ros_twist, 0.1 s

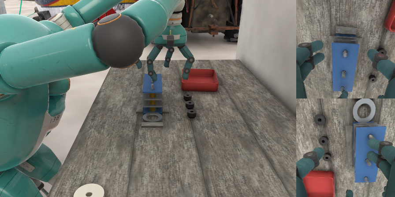R 501 -34 118, 0 1 -100, -100 -2 0, 73, tips 0 -46 145, 12 44 147, -12 44 146. L 449 88 116, -1 0 -100, 100 3 -1, 73, tips 0 46 145, 12 -44 146, -12 -45 146. Base. Camera 476 -784 385, -5 91 -42, 100 4 -2

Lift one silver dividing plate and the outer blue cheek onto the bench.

right_twist: {linear: {x: -0.121, y: -0.039, z: -0.003}, angular: {x: 0.00, y: 0.00, z: 0.00}}
right_gripper: {position: 0.074}
right_thumb: {thumb_x: 0.000, thumb_y: 0.000, thumb_z: 0.000}
right_index: {index_x: 0.000, index_y: 0.000, index_z: 0.000}
right_middle: {middle_x: 0.000, middle_y: 0.000, middle_z: 0.000}
left_twist: {linear: {x: 0.001, y: -0.047, z: 0.000}, angular: {x: 0.00, y: 0.00, z: 0.00}}
left_gripper: {position: 0.074}
left_thumb: {thumb_x: 0.000, thumb_y: 0.000, thumb_z: 0.000}
left_index: {index_x: 0.000, index_y: 0.000, index_z: 0.000}
left_middle: {middle_x: 0.000, middle_y: 0.000, middle_z: 0.000}
cmd_vel: {linear: {x: 0.000, y: 0.000}, angular: {z: 0.00}}
